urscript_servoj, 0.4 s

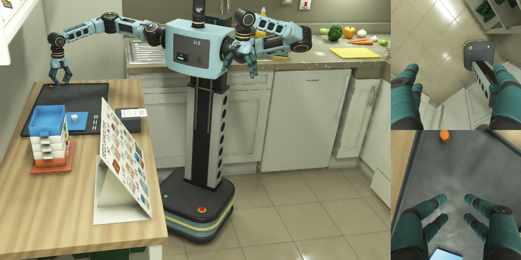R joints 58 98 -69 78 -84 80 6, 343 -640 87, 1 -1 -100, -91 42 -1, 27, tips 18 -22 131, 19 21 131, -19 21 131, -19 -21 131. L joints 33 109 8 132 -47 107 -50, 260 309 325, 0 0 -100, -8 -100 0, 112, tips 19 66 131, 19 -66 131, -19 -66 131, -19 66 131. Torso joints 703. Base. Camera 1774 865 927, -78 -39 -49, -46 88 4
servoj([1.0038, 1.7072, -1.1981, 1.3633, -1.4620, 1.3887, 0.0996]) # right
rq_move(194) # right
set_thumb([0.018, -0.022, 0.131]) # right
set_index([0.019, 0.021, 0.131]) # right
set_middle([-0.019, 0.021, 0.131]) # right
set_ring([-0.019, -0.021, 0.131]) # right
servoj([0.5830, 1.9100, 0.1378, 2.3064, -0.8284, 1.8757, -0.8782]) # left
rq_move(0) # left
set_thumb([0.019, 0.066, 0.131]) # left
set_index([0.019, -0.066, 0.131]) # left
set_middle([-0.019, -0.066, 0.131]) # left
set_ring([-0.019, 0.066, 0.131]) # left
set_torso([0.703])
set_base([0.000, 0.000, 0.0000])

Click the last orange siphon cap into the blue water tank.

servoj([0.9832, 1.5556, -1.2004, 0.8924, -1.4432, 1.3926, -0.4929]) # right
rq_move(195) # right
servoj([0.5821, 1.9102, 0.1380, 2.3059, -0.8288, 1.8755, -0.8787]) # left
set_base([0.000, 0.000, -0.0002])
